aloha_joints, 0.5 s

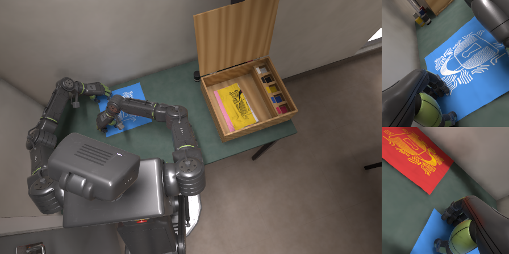R joints 57 -2 -83 67 82 -55 -45, 396 171 19, 1 0 -100, -24 97 0, 38, tips 15 20 124, 21 74 126, 4 73 125, -12 74 121, -28 76 109. L joints 53 31 -54 53 92 -68 -73, 567 208 18, 0 1 -100, -22 98 1, 38, tips 15 -20 124, 21 -73 125, 4 -73 125, -13 -74 121, -27 -76 110. Torso joints 469. Base. Camera -58 -232 1194, 32 -1 -95, -12 -99 -3
[0.930, 0.533, -0.949, 0.918, 1.599, -1.181, -1.266, 0.40, 0.015, -0.020, 0.124, 0.021, -0.073, 0.125, 0.004, -0.073, 0.125, -0.013, -0.074, 0.121, -0.027, -0.076, 0.110, 0.999, -0.027, -1.451, 1.169, 1.423, -0.959, -0.787, 0.40, 0.015, 0.020, 0.124, 0.021, 0.074, 0.126, 0.004, 0.073, 0.125, -0.012, 0.074, 0.121, -0.028, 0.076, 0.109, 0.469, 0.000, 0.000, 0.000]

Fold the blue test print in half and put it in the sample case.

[0.929, 0.523, -0.948, 0.897, 1.599, -1.178, -1.280, 0.40, 0.015, -0.020, 0.124, 0.021, -0.073, 0.125, 0.004, -0.073, 0.125, -0.013, -0.074, 0.121, -0.027, -0.075, 0.110, 0.993, -0.030, -1.452, 1.160, 1.422, -0.956, -0.796, 0.40, 0.015, 0.020, 0.124, 0.021, 0.073, 0.125, 0.004, 0.073, 0.126, -0.012, 0.073, 0.121, -0.028, 0.076, 0.110, 0.469, 0.000, 0.000, 0.000]
